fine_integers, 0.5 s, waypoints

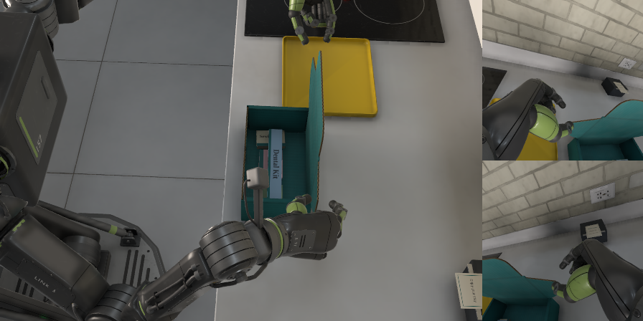R 613 -192 195, 17 80 -57, 98 -21 0, 15, tips 15 25 124, 15 68 125, 7 43 74, -10 40 66, -22 39 59. L 615 193 199, 16 -80 -58, -98 -20 0, 16, tips 15 -25 124, 15 -68 126, 6 -43 74, -10 -40 66, -22 -39 59. Base. Camera 506 -711 1023, -2 58 -81, 100 5 0
61264,-19229,19512,-18372,-14899,-9618,1520,1491,2534,12416,1524,6785,12530,652,4322,7434,-996,4019,6643,-2152,3890,5916,61481,19311,19918,18386,-14947,9440,1593,1498,-2500,12434,1534,-6841,12551,611,-4345,7427,-1019,-4018,6599,-2170,-3887,5917,0,0,0

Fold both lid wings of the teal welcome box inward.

61175,-16416,17973,-18466,-14826,-9551,775,1491,3034,12416,1526,6177,12537,612,4316,7452,-980,3985,6547,-2148,3887,5961,61379,16307,18365,18411,-14955,9428,706,1505,-3106,12436,1543,-6194,12463,601,-4359,7452,-1026,-4018,6567,-2063,-3901,5907,-4,-72,-1
